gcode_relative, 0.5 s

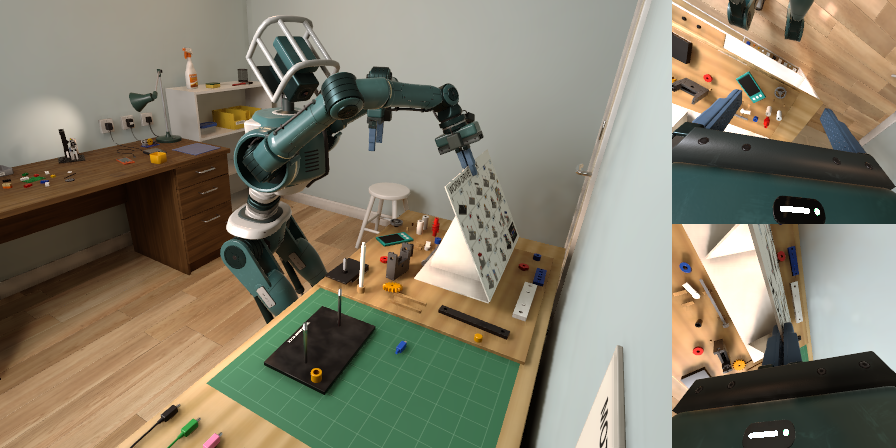R 600 -100 308, 47 -12 -87, 84 -22 49, 3. L 293 117 307, 0 0 -100, 0 100 0, 110. Base. Camera 547 -1219 637, -25 87 -42, 96 29 3

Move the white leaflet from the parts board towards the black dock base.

T1 G91 G1 X0.4 Y0.6 Z0.0 A0.0 B0.0 C0.0 S3.6
M100 (base) -8.5 -28.1 0.0
